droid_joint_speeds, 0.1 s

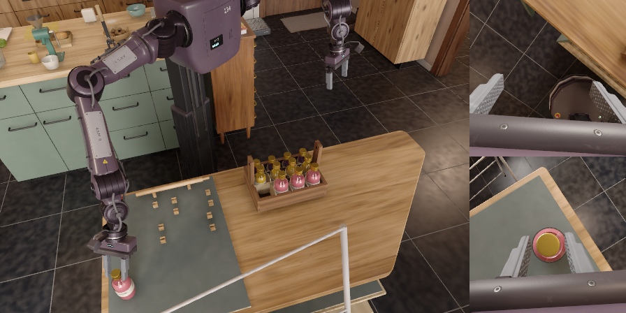R joints 69 89 -110 68 -30 -8 -43, 357 -765 138, 24 -44 -86, -89 -46 0, 42. L joints 116 65 -123 111 -70 0 -47, 474 312 283, 17 0 -99, -3 -100 0, 110. Torso joints 890. Base. Camera 947 -859 1070, -48 52 -71, 77 64 -5

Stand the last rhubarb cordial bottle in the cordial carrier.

[-0.02, 0.00, -0.01, 0.02, 0.07, -0.04, 0.02, 0.98, 0.00, 0.00, 0.00, 0.00, 0.00, 0.00, 0.00, 0.00, 0.000, 0.000, 0.000, 0.00]
